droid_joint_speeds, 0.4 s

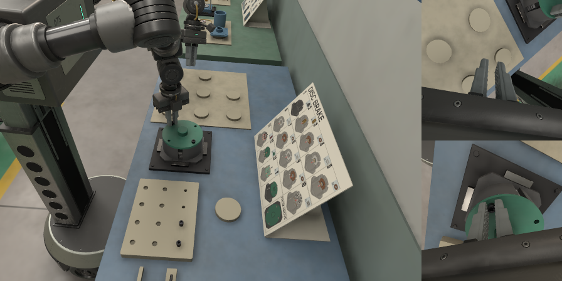R joints 110 -4 -126 111 -49 7 -107, 422 -25 96, 0 0 -100, 78 62 0, 12. L joints 104 54 -104 123 -58 13 119, 451 228 186, 2 -44 -90, -69 -66 31, 12. Torso joints 786. Base. Camera 583 -790 769, -2 72 -70, 99 9 6

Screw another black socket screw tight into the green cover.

[-0.13, 0.08, 0.19, -0.03, -0.25, -0.04, 2.16, 1.00, 0.00, 0.00, 0.00, 0.00, 0.00, 0.00, 0.00, 0.89, -0.001, 0.000, 0.000, 0.000]
